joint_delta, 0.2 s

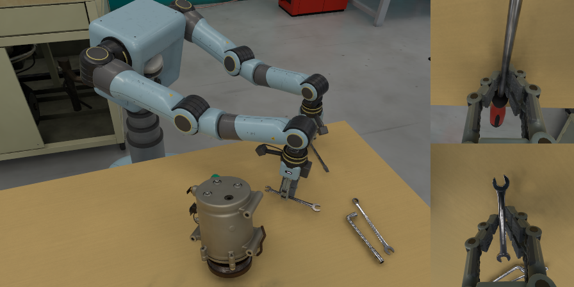R joints 85 0 31 0 -106 -1, 719 -244 49, 0 0 -100, -2 100 0, 11. L joints 84 -20 27 -12 -100 145, 699 43 25, 6 10 -99, -79 -61 -11, 3. Torso joints 231. Camera 851 -938 824, -35 67 -65, 88 47 1

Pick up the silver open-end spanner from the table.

R500500501500500500489 L505500479504518505497
